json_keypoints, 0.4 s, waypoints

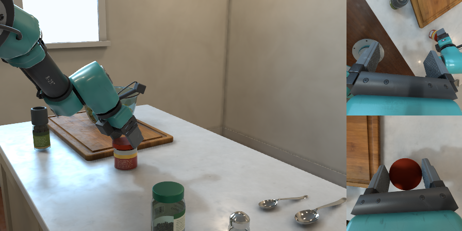R 791 -60 83, 53 0 -85, -1 -100 0, 68. L 589 170 286, 38 -4 -92, 57 -78 27, 94. Camera 173 -749 406, 73 62 -27, 65 -76 1
{"right": {"points": [726.6, -59.8, 184.5, 791.1, -16.6, 83.0, 790.3, -104.1, 83.0]}, "left": {"points": [543.1, 175.0, 396.8, 621.7, 126.1, 301.4, 556.8, 214.6, 270.7]}}

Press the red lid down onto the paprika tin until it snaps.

{"right": {"points": [726.2, -60.8, 160.6, 790.7, -22.2, 59.2, 790.1, -100.2, 59.2]}, "left": {"points": [543.0, 175.0, 396.9, 621.6, 126.1, 301.6, 556.6, 214.5, 270.8]}}
